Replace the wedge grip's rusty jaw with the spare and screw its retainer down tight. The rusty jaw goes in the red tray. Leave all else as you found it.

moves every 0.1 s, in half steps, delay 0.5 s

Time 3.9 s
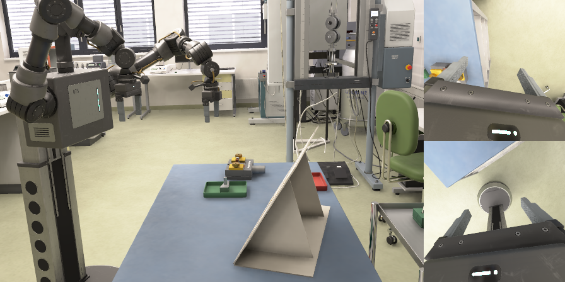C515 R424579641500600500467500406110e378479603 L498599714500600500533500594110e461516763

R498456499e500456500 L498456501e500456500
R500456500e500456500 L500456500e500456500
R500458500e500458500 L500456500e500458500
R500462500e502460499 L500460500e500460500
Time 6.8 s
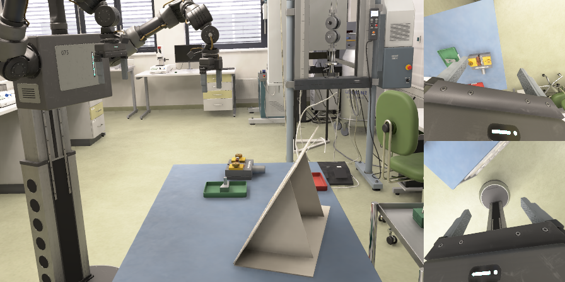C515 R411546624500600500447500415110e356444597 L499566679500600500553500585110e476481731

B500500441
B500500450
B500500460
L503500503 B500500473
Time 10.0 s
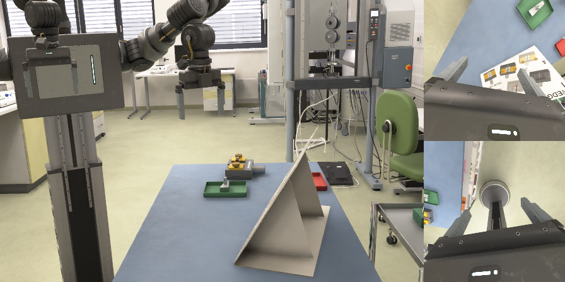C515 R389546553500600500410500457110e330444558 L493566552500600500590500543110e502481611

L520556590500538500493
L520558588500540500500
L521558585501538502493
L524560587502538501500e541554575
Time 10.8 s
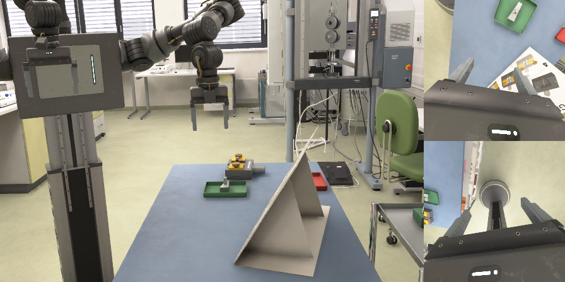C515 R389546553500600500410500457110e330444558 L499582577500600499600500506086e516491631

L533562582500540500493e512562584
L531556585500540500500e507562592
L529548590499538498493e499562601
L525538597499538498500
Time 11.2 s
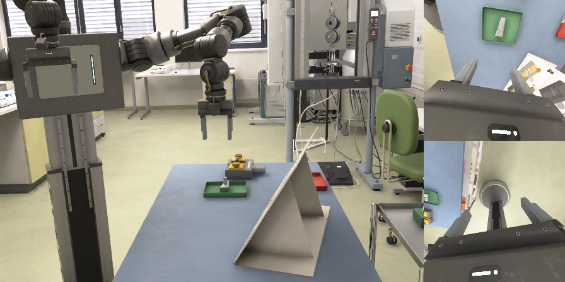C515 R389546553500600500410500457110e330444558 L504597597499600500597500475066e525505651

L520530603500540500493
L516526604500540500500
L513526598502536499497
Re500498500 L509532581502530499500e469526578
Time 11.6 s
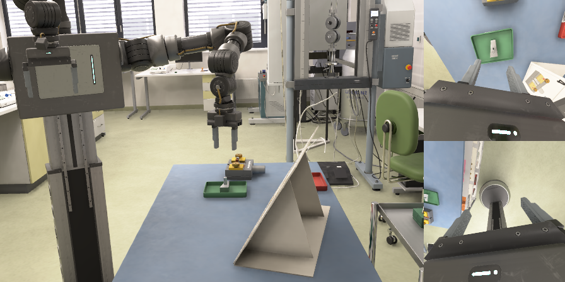C515 R389546553500600500410500457110e330444558 L511609614499600500586501448051e526518670

L506540557501522498500e477510551
L503540532501512498500e492500521
L501530510500504500500
L501516502
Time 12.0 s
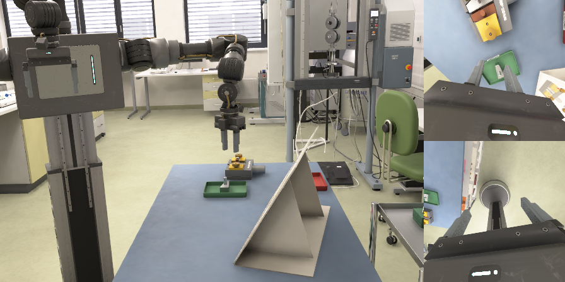C515 R389546553500600500410500457110e330444558 L515615633499600499570500429043e523526689

hold
hold
hold
hold
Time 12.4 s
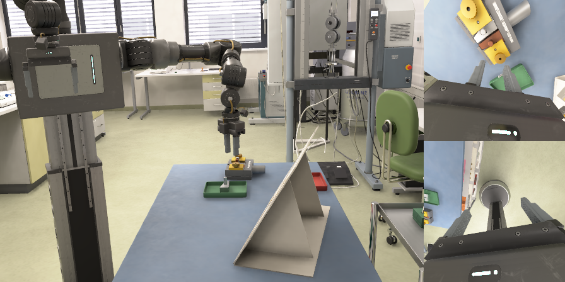C515 R389546553500600500410500457110e330444558 L517623646500600500558500418040e518530700

L512504490
L520512482
L516528485
L507538494
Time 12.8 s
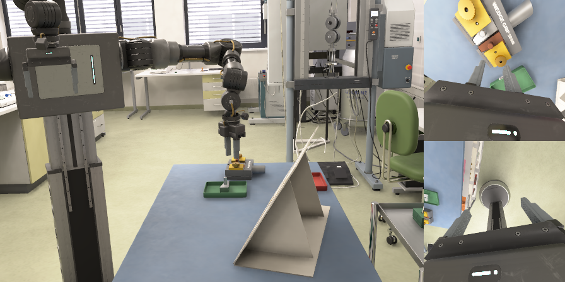C515 R389546553500600500410500457110e330444558 L517625646500600500557500418040e518530700

L502536499
L500524500499508498500
L498512501500546500500
L498504501500588500500
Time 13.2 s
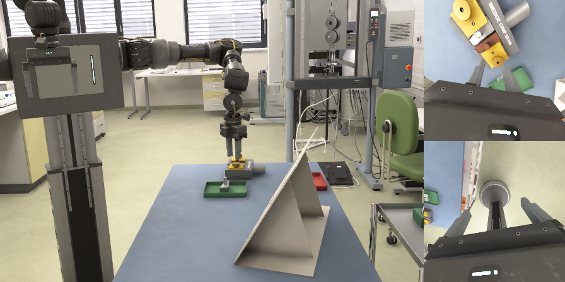C515 R388546553500600500410500457110e330444558 L519626644500600500558500418040e519530698

L500500500498610501500
L500500500498616501500
L500498500500616500500
L500500500500616500500
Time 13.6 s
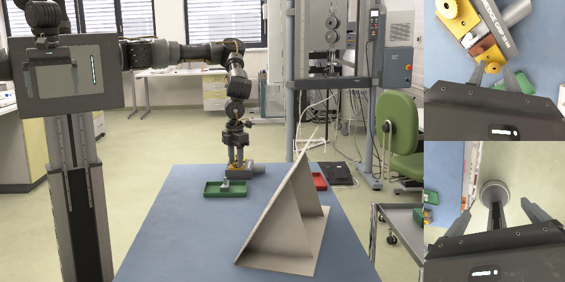C515 R389546553500600500410500457110e330444558 L520633643500600500556500417040e521530694

L499500498500616500500
L500500500500614500500
L500498500500616500500
L500498500500616500500
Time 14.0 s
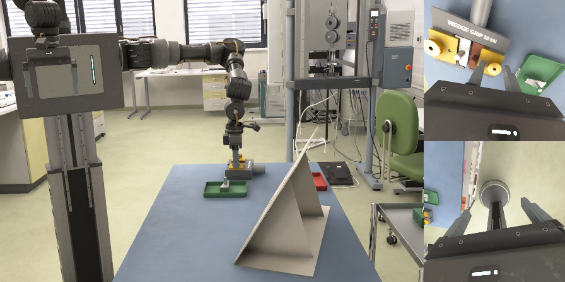C515 R389546553500600500410500457110e330444558 L520633643500600500488500401040e521530694

L500500500498616501500
L500500500498616501500
L498500501500616500500
L498500501500614500500
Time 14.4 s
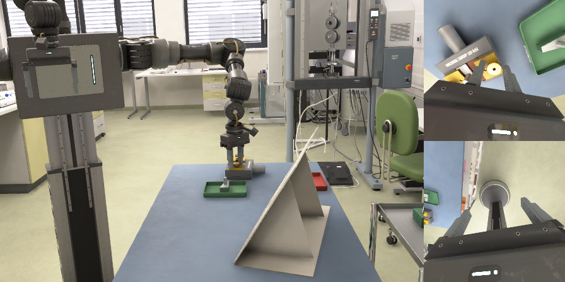C515 R389546553500600500410500457110e330444558 L520634643500600500418500442040e521530694

L500500500500616500500
L500498500500608500500
L500500500500568500500
L500500500500528500500
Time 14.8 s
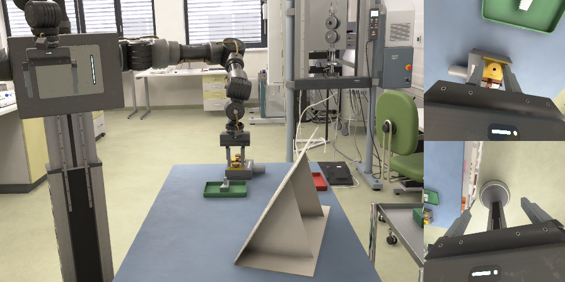C515 R389546553500600500410500457110e330444558 L520634643500600500403500522040e521530694

hold
L500498500500500500460
hold
L498500501
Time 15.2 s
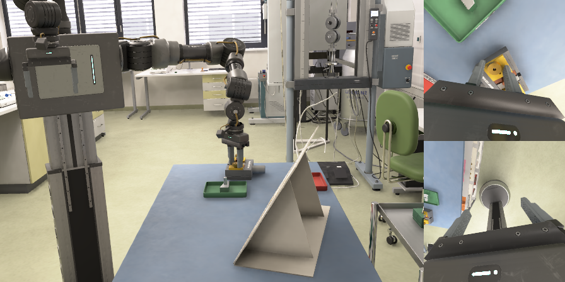C515 R389546553500600500410500457110e330444558 L520633643500600500449500586040e521530694

hold
hold
hold
L498500501500492500500
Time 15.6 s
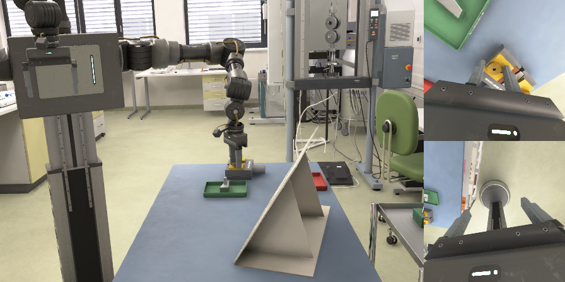C515 R389546553500600500410500457110e330444558 L520633643500600500460500592040e521530694

L498500501500454500500
L498500501500410500500
L498500501500388500500
L498500501500386500500
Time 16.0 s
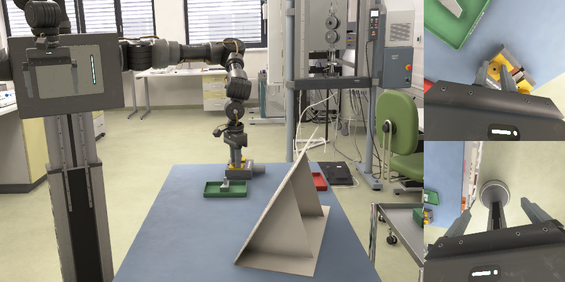C515 R389546553500600500410500457110e330444558 L520633643500600500460500592027e521530694

L498500501500386500500
L498500501500384500500
L498500501500384500500
L500500500500384500500
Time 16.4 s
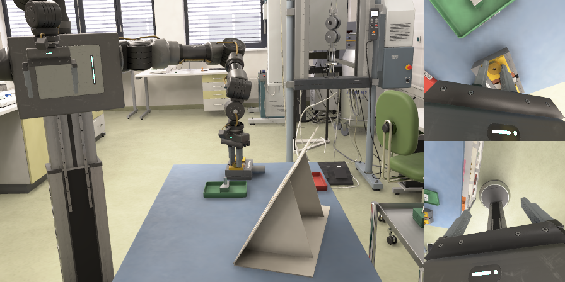C515 R389546553500600500410500457110e330444558 L520633643500600500419500559027e521530694

L500500500500386500500
L500500500500384500500
L500500500500384500500
L500500500500384500500
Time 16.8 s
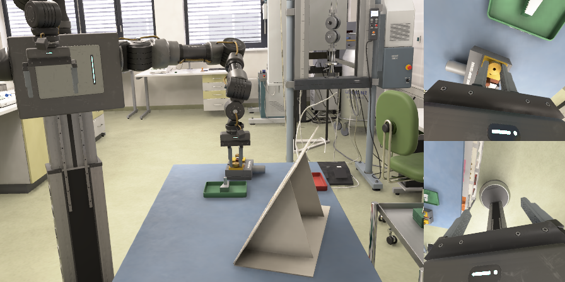C515 R389546553500600500410500457110e330444558 L520633643500600500402500479027e521530694

L500500500500386500500
L500500500500386500500
L500500500500384500500
L500500500500384500500
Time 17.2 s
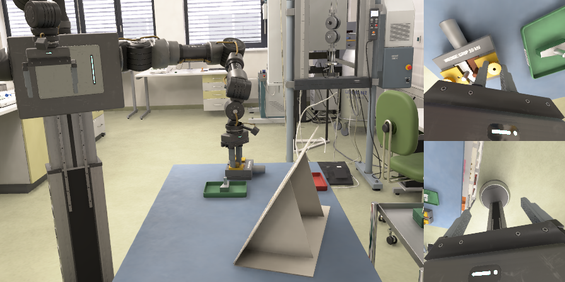C515 R388546553500600500410500457110e330444558 L520633643500600500450500414026e521530694

L500500500500386500500
L498500501500386500500
L498500501500384500500
L498500501500384500500
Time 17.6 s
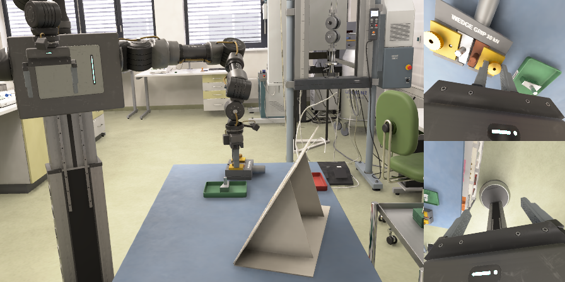C515 R389546553500600500410500457110e330444558 L520633643500600500530500405026e521530694

L498500501500384500500
L498500501500392500500
L498500501500430500500
hold
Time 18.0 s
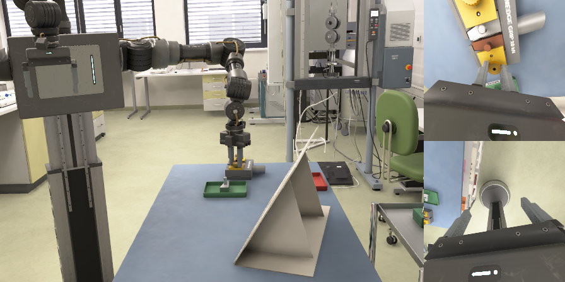C515 R389546553500600500410500457110e330444558 L520633643500600500586500449026e521530694

hold
L498500501500500500500
hold
hold
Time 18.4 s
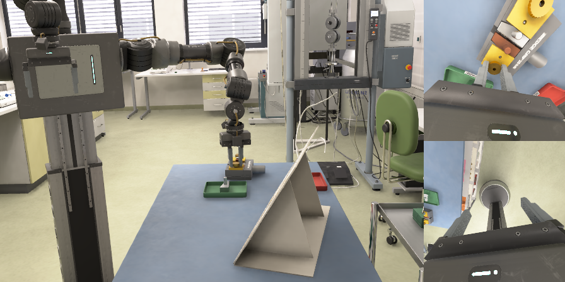C515 R389546553500600500410500457110e330444558 L520633643500600500596500527027e521530694

L498500501500500500510
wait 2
L500500500500502500500
L502500499500526500500
L502500499500570500500
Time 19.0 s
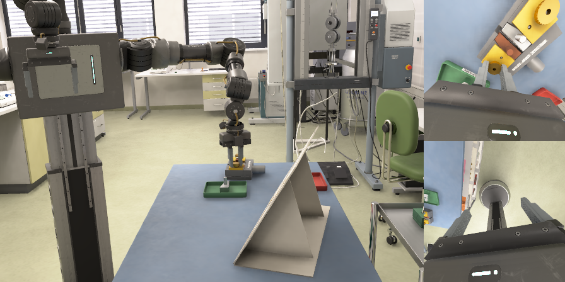C515 R389546553500600500410500457110e330444558 L520633643500600500596500529027e521530694

L500500500500604500500
L498500501500614500500
L498500501500616500500
L499498498500616500500
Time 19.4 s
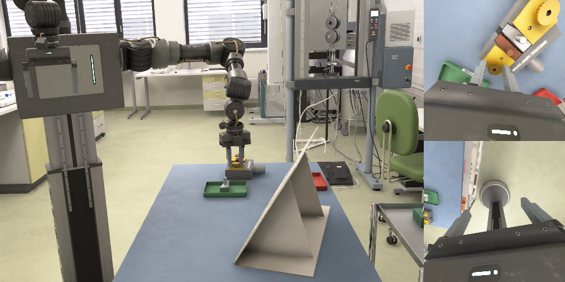C515 R388546553500600500410500457110e330444558 L519633643500600500596500529037e521530694

L500498500500616500500
L500500500500616500500
L500500500500614500500
L500500500500616500500
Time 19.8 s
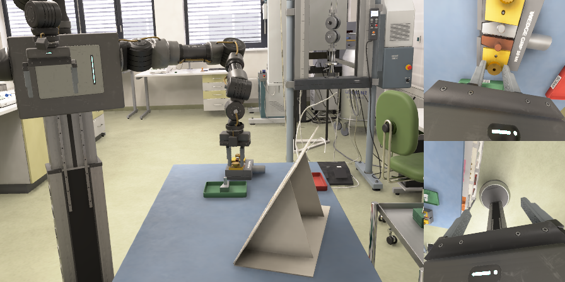C515 R389546553500600500410500457110e330444558 L520633643500600500591500458037e521530694

L498500501500616500500
L500500500498614501500
L499500498498616501500
L500500500500616500500
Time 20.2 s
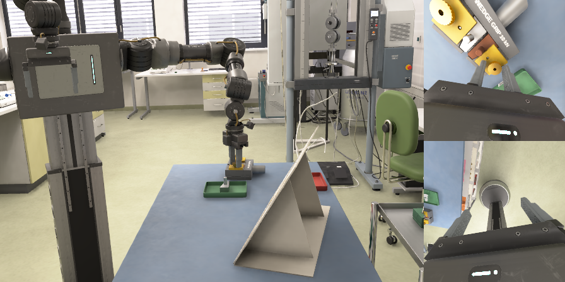C515 R389546553500600500410500457110e330444558 L520633643500600500529500404037e521530694

L500500500500616500500
L500498500500616500500
L500498500500614500500
L498500501500614500500
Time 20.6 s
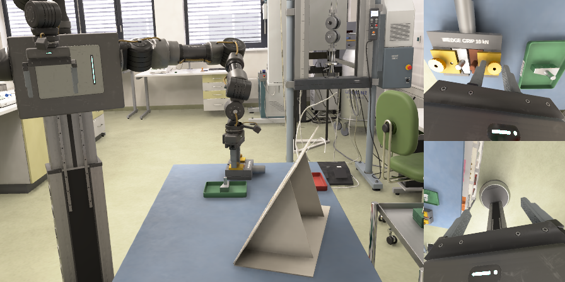C515 R389546553500600500410500457110e330444558 L520633643500600500458500409037e521530694

L500500500500616500500
L500500500498616501500
L500500500500590500500
L500500500500546500500
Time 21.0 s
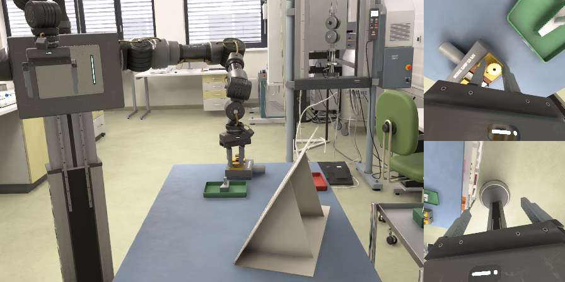C515 R389546553500600500410500457110e330444558 L520633643500600500404500471037e521530694

hold
hold
L500498500500498500464
hold
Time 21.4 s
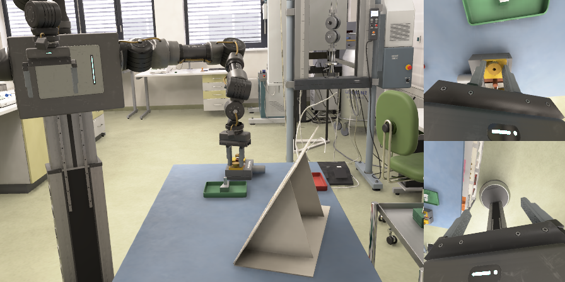C515 R389546553500600500410500457110e330444558 L520633643500600500414500551037e521530694

hold
L498500501
hold
hold
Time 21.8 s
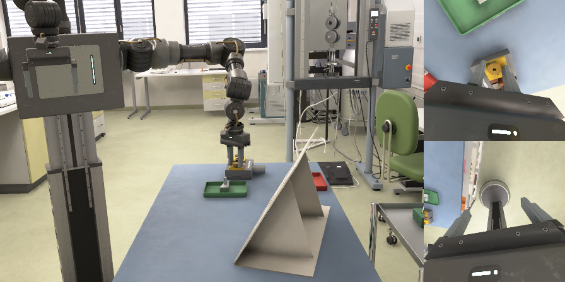C515 R389546553500600500410500457110e330444558 L520633643500600500426500568037e521530694

L498500501500476500500
L498500501500432500500
L498500501500398500500
L498500501500386500500
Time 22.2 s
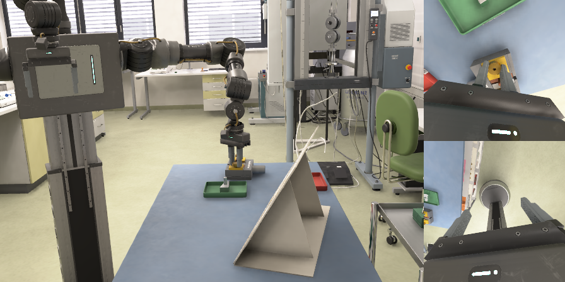C515 R389546553500600500410500457110e330444558 L520633643500600500426500567025e521530694

L498500501500384500500
L500500500500384500500
L500500500500384500500
L500500500500384500500
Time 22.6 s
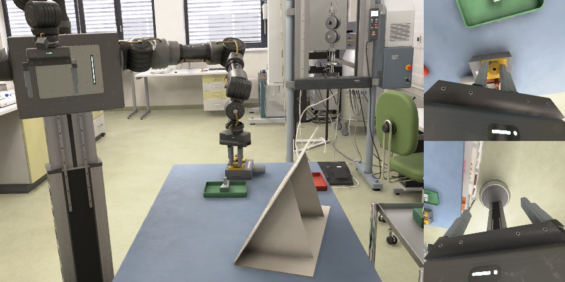C515 R389546553500600500410500457110e330444558 L520633643500600500409500541025e521530694

L500500500500384500500
L500500500500386500500
L500500500500384500500
L500500500500384500500
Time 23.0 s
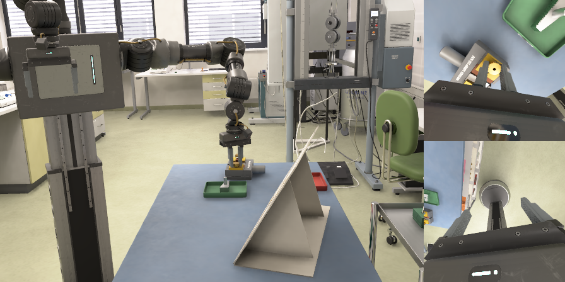C515 R389546553500600500410500457110e330444558 L520633643500600500408500460025e521530694

L500500500500384500500
L498500501500386500500
L498500501500384500500
L498500501500384500500
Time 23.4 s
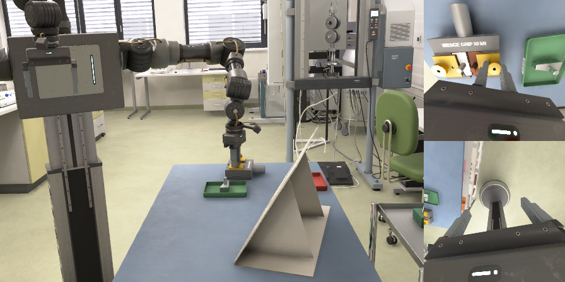C515 R389546553500600500410500457110e330444558 L520633643500600500478500402025e521530694

L498500501500384500500
L498500501500384500500
L498500501500386500500
L498500501500386500500
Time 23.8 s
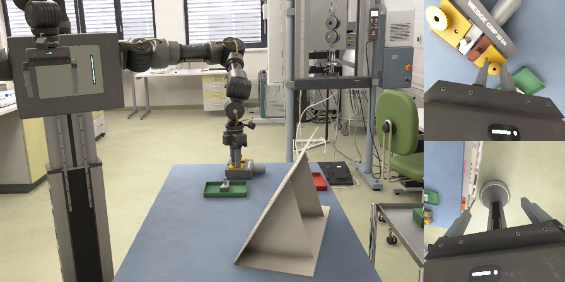C515 R389546553500600500410500457110e330444558 L520633643500600500558500418025e521530694

L498500501500386500500
L498500501500384500500
L498500501500408500500
L498500501500454500500
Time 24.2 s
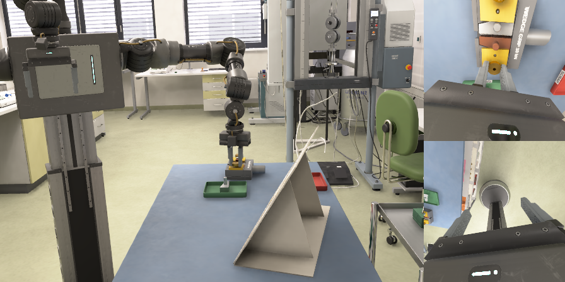C515 R389546553500600500410500457110e330444558 L520633643500600500598500478025e521530694

hold
hold
hold
L498500501500500500511
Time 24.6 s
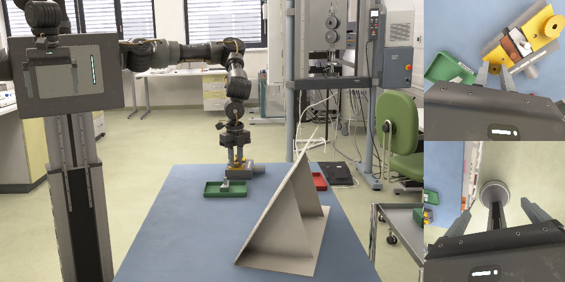C515 R389546553500600500410500457110e330444558 L520633643500600500580500561025e521530694

hold
L500500500
hold
L500500500500526500500
L500500500500570500500
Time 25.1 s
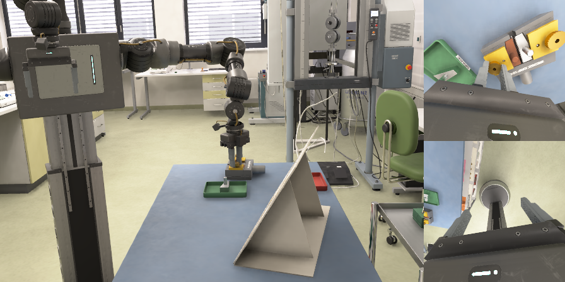C515 R389546553500600500410500457110e330444558 L520633643500600500576500565025e521530694

L500500500500602500500
L500500500500614500500
L500498500500614500500
L500498500500616500500
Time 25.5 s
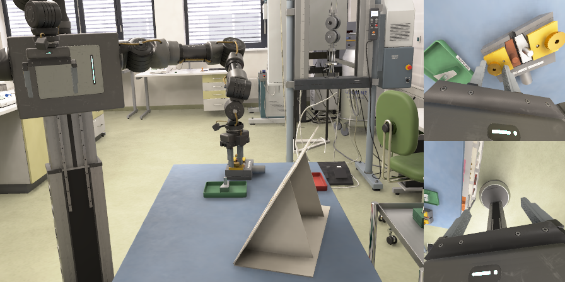C515 R389546553500600500410500457110e330444558 L520633643500600500577500564036e521530694

L500500500500616500500
L500500500500616500500
L500500500500616500500
L500500500500618500500
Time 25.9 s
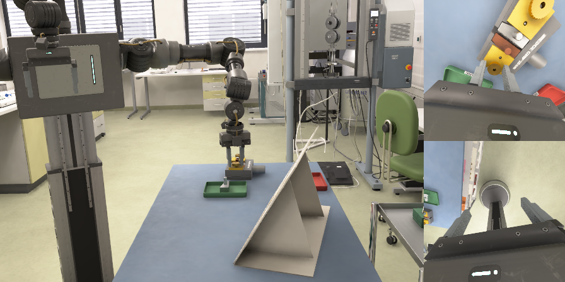C515 R389546553500600500410500457110e330444558 L520633643500600500600500498036e521530694

L500500500500616500500
L498500501500614500500
L498500501500616500500
L500500500500616500500
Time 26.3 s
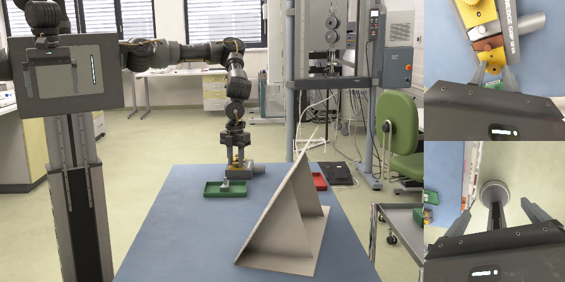C515 R389546553500600500410500457110e330444558 L520633643500600500573500432036e521529694

L499498498500616500500
L499498498500616500500
L500500500500616500500
L500500500500616500500
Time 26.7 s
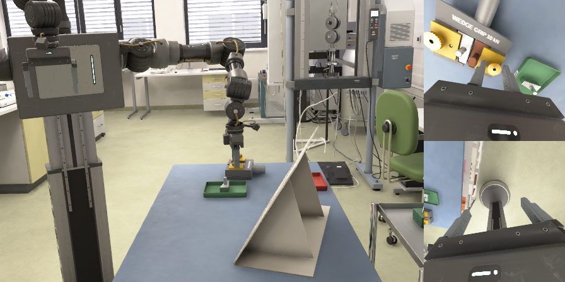C515 R389546553500600500410500457110e330444558 L520633643500600500499500400036e521530694

L500500500498614501500
L500500500498614501500
L500500500500592500500
L498498501500548500500
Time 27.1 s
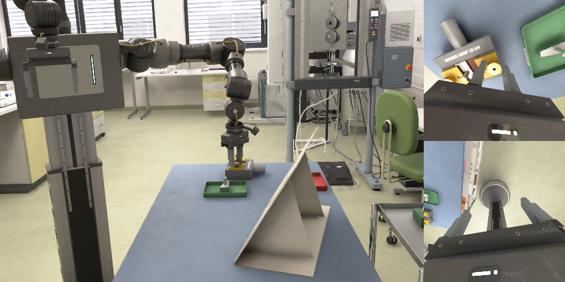C515 R389546553500600500410500457110e330444558 L520633643500600500425500434036e521530694

hold
L500500500
L500500500500498500464
hold
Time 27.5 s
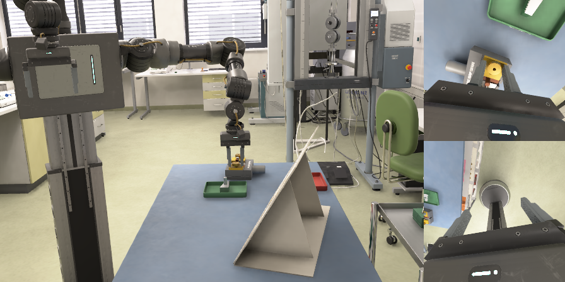C515 R389546553500600500410500457110e330444558 L520633643500600500401500511036e521529694

hold
hold
hold
hold
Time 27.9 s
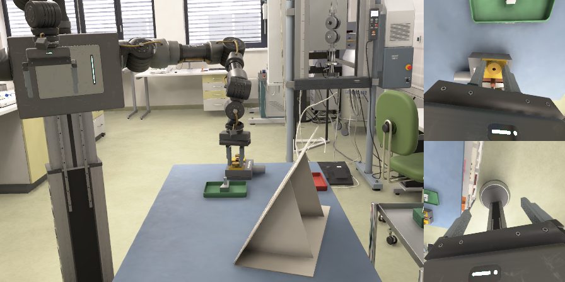C515 R389546553500600500410500457110e330444558 L520633643500600500405500532036e521529694

L498500501500476500500
L498500501500432500500
L498500501500398500500
L498500501500386500500
L498500501500386500500
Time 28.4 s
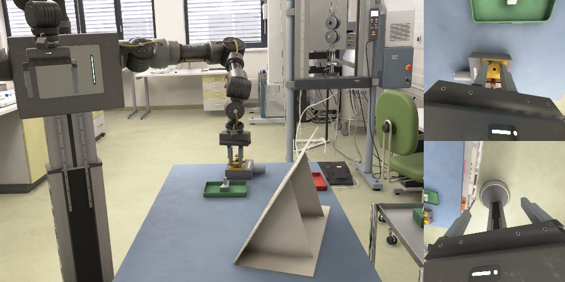C515 R389546553500600500410500457110e330444558 L520633643500600500405500531027e521529694

L498500501500384500500
L498500501500384500500
L498500501500384500500
L498500501500384500500
